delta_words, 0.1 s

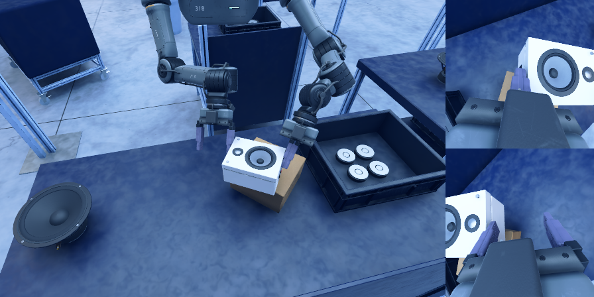R -40 580 541, -8 75 -65, -94 15 29, 90. L 170 567 460, -38 71 -59, -88 -8 46, 0. Base. Camera 788, -2 73 68, 100 2 0

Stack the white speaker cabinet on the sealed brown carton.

R right 43 up 3 away 32 tipnear 1 cw 2 tipright 1 open 4 L right 8 down 3 away 25 cw 6 tipleft 1 B500500500
